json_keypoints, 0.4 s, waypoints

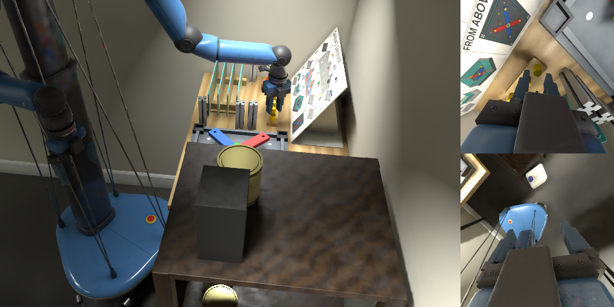R 233 -215 190, 14 0 -99, 0 -100 0, 94. L 481 481 75, 0 -1 -100, -54 -84 1, 32. Base. Camera 1025 -688 1043, -39 62 -69, 84 55 2
{"right": {"points": [215.7, -215.0, 308.9, 232.8, -158.1, 190.1, 233.1, -272.1, 190.2]}, "left": {"points": [481.5, 481.9, 194.5, 467.0, 459.4, 74.7, 495.2, 502.8, 74.3]}, "base": [0.0, 0.0, 0.000]}

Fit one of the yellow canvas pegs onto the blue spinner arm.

{"right": {"points": [215.4, -215.2, 308.9, 232.5, -158.3, 190.0, 232.8, -272.3, 190.2]}, "left": {"points": [482.0, 478.7, 155.1, 468.5, 458.1, 34.8, 496.5, 501.6, 35.3]}, "base": [-0.1, 0.0, 0.000]}
